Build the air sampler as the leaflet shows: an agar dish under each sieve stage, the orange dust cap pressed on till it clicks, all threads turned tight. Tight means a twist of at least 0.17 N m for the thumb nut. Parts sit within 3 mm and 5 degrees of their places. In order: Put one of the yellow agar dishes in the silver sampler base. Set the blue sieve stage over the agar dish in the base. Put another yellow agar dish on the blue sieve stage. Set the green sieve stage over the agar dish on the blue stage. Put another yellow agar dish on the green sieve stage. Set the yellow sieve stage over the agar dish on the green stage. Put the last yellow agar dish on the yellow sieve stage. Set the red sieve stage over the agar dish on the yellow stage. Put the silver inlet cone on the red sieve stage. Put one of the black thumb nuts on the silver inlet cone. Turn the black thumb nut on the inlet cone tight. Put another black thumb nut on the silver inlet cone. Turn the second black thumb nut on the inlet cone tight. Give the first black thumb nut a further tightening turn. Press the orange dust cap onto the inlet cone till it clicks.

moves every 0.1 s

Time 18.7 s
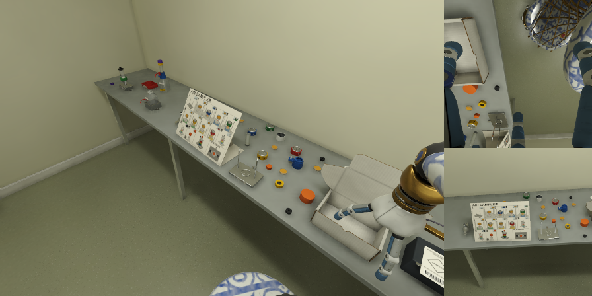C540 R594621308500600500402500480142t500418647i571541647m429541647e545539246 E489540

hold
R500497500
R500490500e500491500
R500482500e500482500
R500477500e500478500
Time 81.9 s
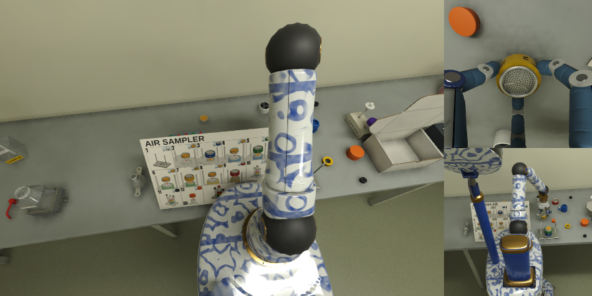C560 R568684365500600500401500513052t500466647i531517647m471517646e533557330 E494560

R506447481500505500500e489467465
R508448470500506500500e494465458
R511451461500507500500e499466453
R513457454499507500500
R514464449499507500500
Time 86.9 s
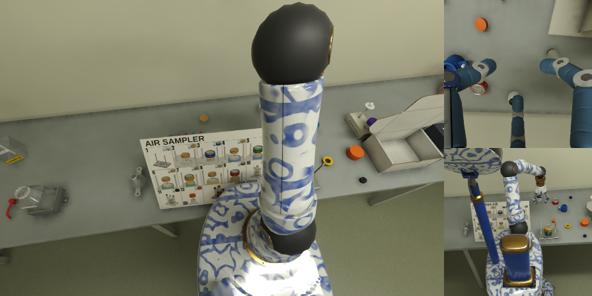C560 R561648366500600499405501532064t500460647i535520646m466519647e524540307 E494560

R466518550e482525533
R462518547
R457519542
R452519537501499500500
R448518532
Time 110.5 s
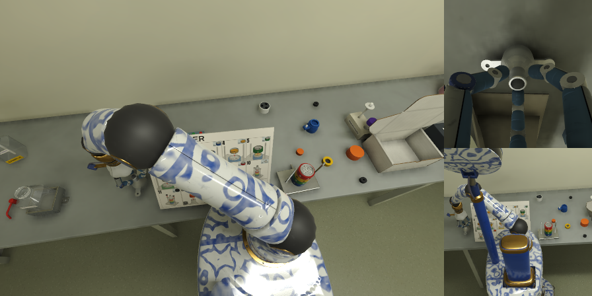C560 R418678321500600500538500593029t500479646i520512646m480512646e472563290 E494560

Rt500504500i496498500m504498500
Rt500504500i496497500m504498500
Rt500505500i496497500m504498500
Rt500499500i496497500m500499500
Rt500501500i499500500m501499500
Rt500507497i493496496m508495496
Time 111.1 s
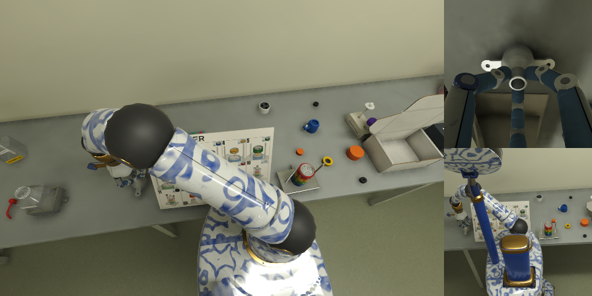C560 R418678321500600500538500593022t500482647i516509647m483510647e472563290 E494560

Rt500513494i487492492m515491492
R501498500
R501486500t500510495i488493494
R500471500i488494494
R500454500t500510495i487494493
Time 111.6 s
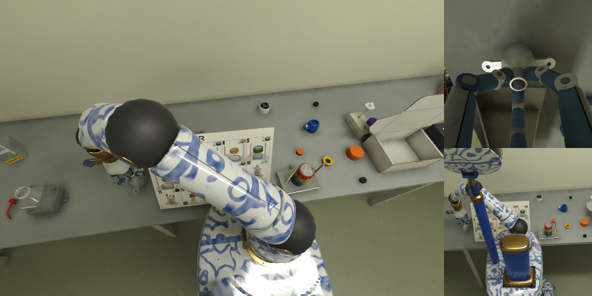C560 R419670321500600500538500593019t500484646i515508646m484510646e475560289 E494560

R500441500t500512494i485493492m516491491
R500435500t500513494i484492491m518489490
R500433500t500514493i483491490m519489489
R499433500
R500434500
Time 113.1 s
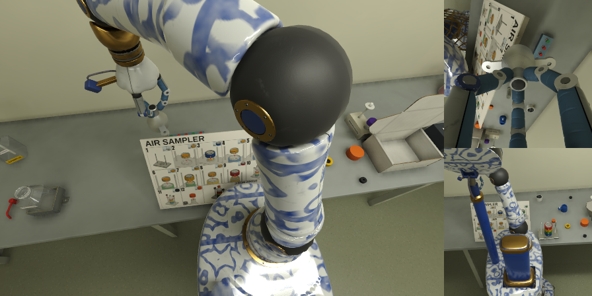C560 R460601339499600500498500600018t500485646i515508646m484510646e516532282 E494560

R563501524500482499500
R564501520500481499500
R564501514500481499500
R565501510500481499500
R566501505501480499500
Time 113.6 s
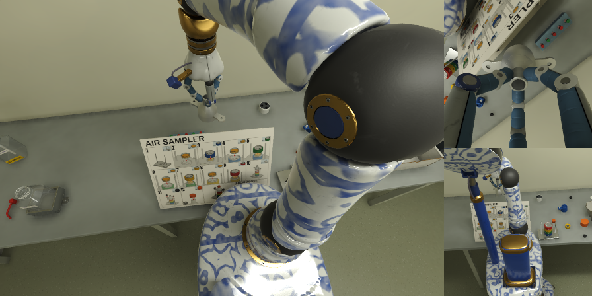C560 R496602347499600500462500593018t500485646i514508646m484510646e531529276 E494560

R565501501501480499500
R565500495500481499500
R565501490500481499500e526501479
R566501485500481499500
R564500481500481499500
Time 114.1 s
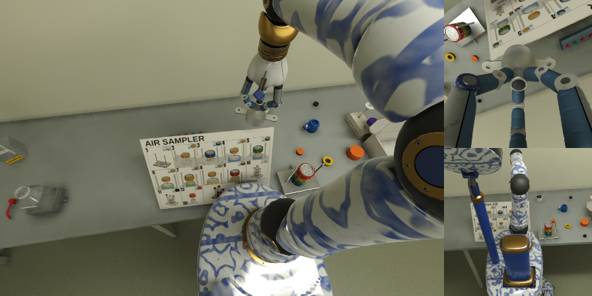C560 R531603342499600501432499573018t500485646i514508646m484510646e545529264 E494560

R562500478500482498500
R561501476500483498500
R561502475499483499500
R560505475499484499500t500513494i482493490m520489488e522509477
R556514477500486498500e521510480
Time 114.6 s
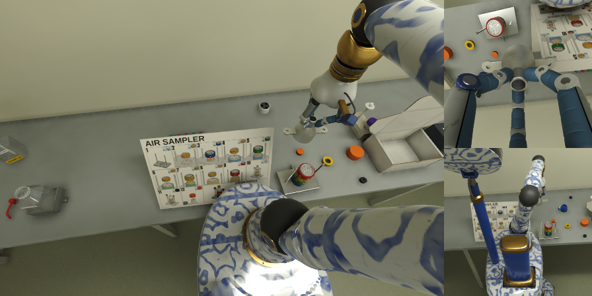C560 R564605329499600500412499548018t500485646i514509646m484510646e558533249 E494560

R549523480500488498500
R537535485500489499500
R526547490500491499500
R515556495
R505557499500499498500e499494525
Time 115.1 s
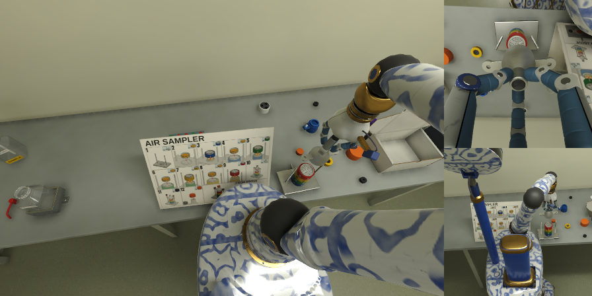C560 R580629322499600500406499534018t500485646i514509646m484510646e563535248 E494560

R500547500
R500531500500500499500
R500515501
R500504501
hold
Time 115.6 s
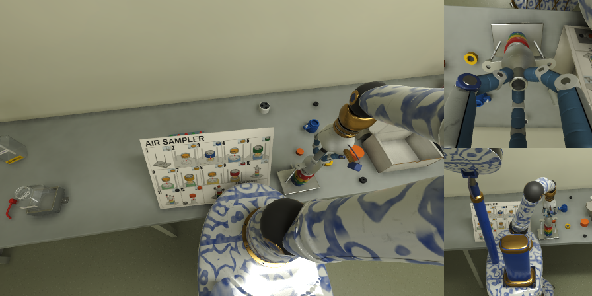C560 R579641322500600500406500534018t500485646i514509646m484510646e562533257 E494560

hold
hold
R501501501500502500500
R502503500500504500500
R502505500
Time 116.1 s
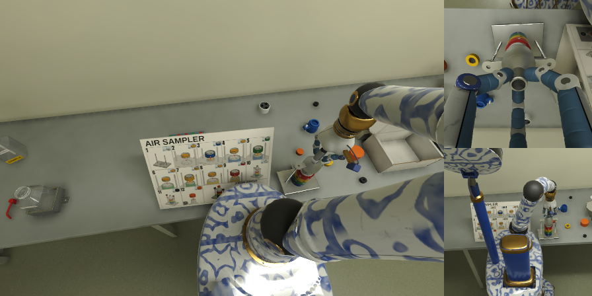C560 R580642322500600500407500537018t500485646i514509646m484510646e562533258 E494560

R501505500
R500505500
R499505500
R500505500
R500505501
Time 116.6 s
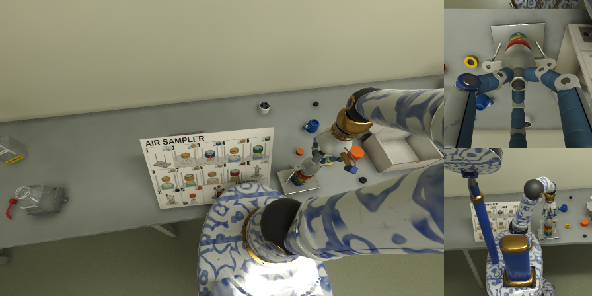C560 R580645322500600500407500537018t500485646i514509646m484510646e562533261 E494560

R500505500
R500505500
R500505500
R500505500
R500505500
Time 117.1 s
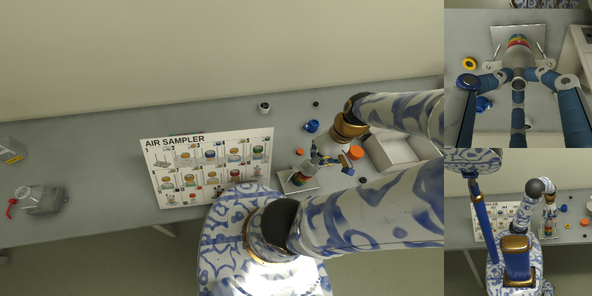C560 R580648322500600500407500537018t500485646i514509646m484510646e563533263 E494560

R500505500
R500505500
R500505500
R500505500
R500504500
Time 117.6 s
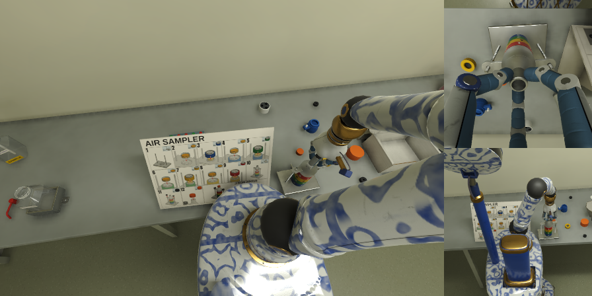C560 R580651322500600500407500537018t500485646i514509646m484509646e565534264 E494560

R500499500
R500499500
hold
hold
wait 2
R500500500500501500500t499511495i484494492m517491491
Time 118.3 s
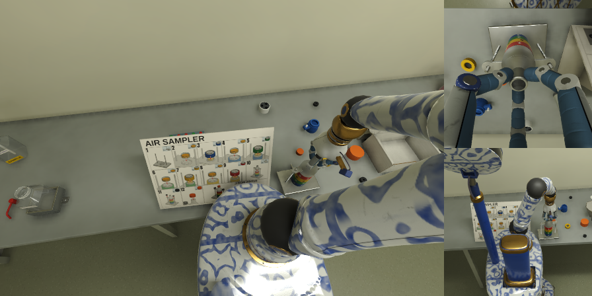C560 R580651322500600500407500537018t500485646i514509646m484509646e565533264 E494560

Rt500505498i493497497m508496497
R500499500t500499500i501500500m499500500
R500497500t500499500m499500500
R501487500500501500500t500498500i501501500m499500500
R503477500500503500500t500498499i501501499m499501499
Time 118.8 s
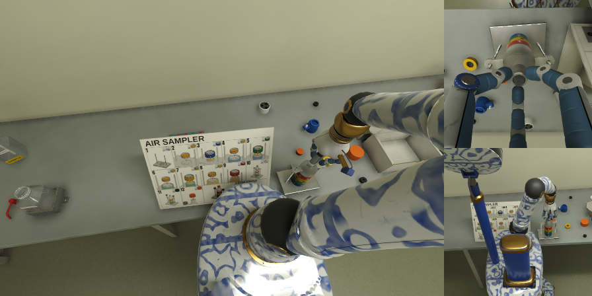C560 R580647322500600500408500539022t500482646i516510646m482510647e563533263 E494560

R507474500500512500500t500495500i503502500m497502500
R513477500500521500500t500489500i509505500m491505500
R519484500500526500500t500487501i511506501m489506501
R524492500500527500500m492504500
R527501500500531500500
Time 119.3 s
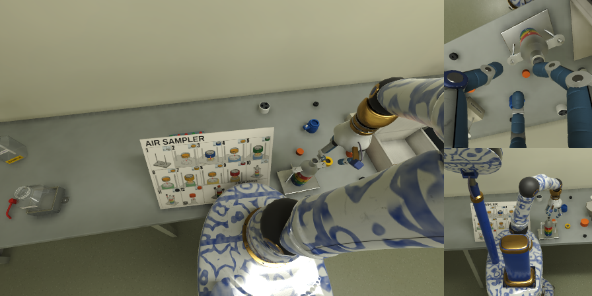C560 R590638322500600500433500574047t500469647i527516646m472516647e556531262 E494560

R529506501500535500500t500498500
R528509500500536500500
R527512499500538500500
R525513500500538499500i501500500
R524513500500538499500
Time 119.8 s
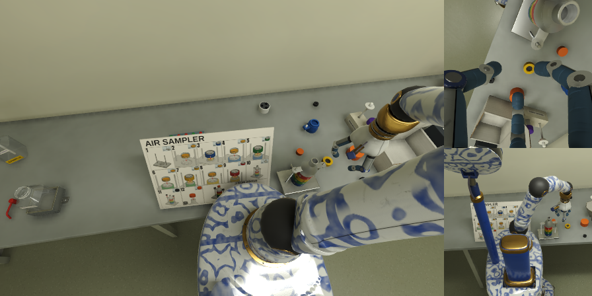C560 R605644322499600500497500600049t500467647i528516647m471516646e567534266 E494560

R523513500500539499500
R522513500500538499500
R522513500500538499500e523512499
R523512500500538500500e527514494
R523513499500539500500e527516493
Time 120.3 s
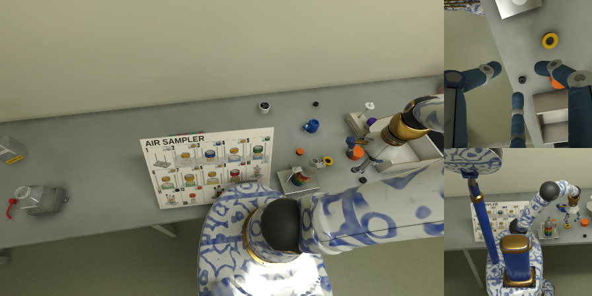C560 R617652322499600500565501576049t500467647i528516647m471516646e580541267 E494560

R522513500500538499500e524516494
R522513500500538499500e522516496
R523513500500539500500e521516497
R523514500501538500500e521517497
R523515500500538499500e520518497
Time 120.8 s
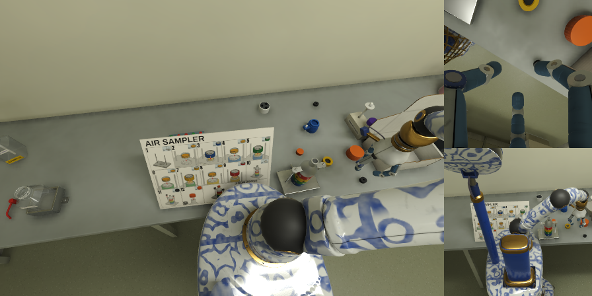C560 R630660322499600500599501513049t500467647i529516647m471516646e593550265 E494560

R523516500500539499500e521520497
R523517500500538499500e521522497
R525520500500538500500e521524498
R525523500501538500500e522528496
R523528500500537499500e521530497
